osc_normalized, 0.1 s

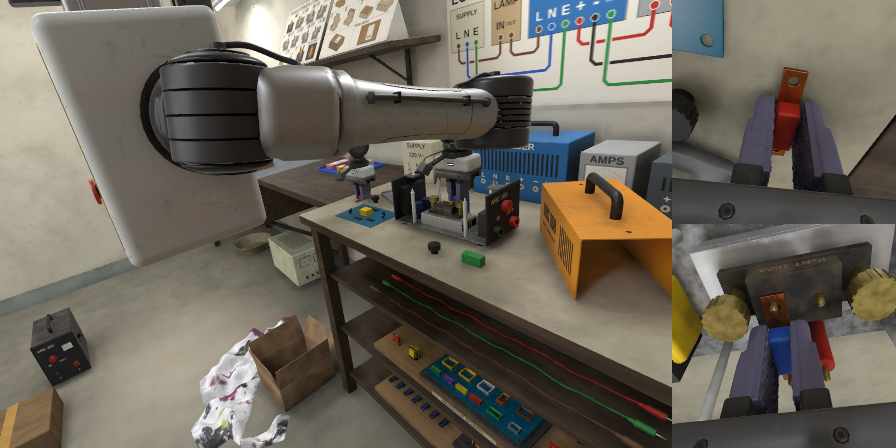R 620 -33 82, 0 0 -100, -6 100 0, 13. L 612 367 16, 0 0 -100, -6 100 0, 17. Base. Camera -65 -604 395, 46 81 -37, 83 -54 -16

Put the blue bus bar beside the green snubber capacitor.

[0.000, 0.000, 0.037, 0.000, 0.000, 0.000, 1.00, 0.000, 0.000, 0.000, 0.000, 0.000, 0.000, 0.65, 0.000, 0.000, 0.000]
